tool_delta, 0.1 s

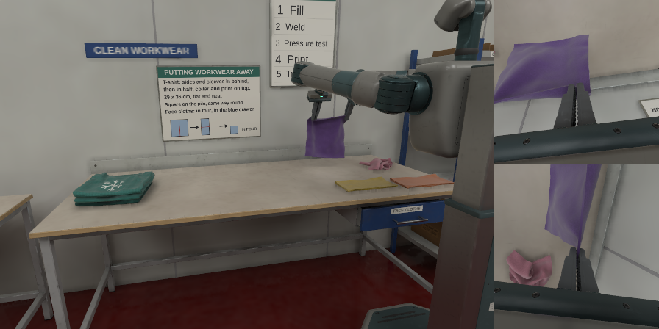R 590 181 1822, -9 89 44, -19 -45 87, 3. L 388 172 1774, -9 89 44, -98 1 -21, 4. Base. Camera 1285, 0 24 97, 100 2 0

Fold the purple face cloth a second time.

R500508523493500500501 L496502524499495500501 B500500500
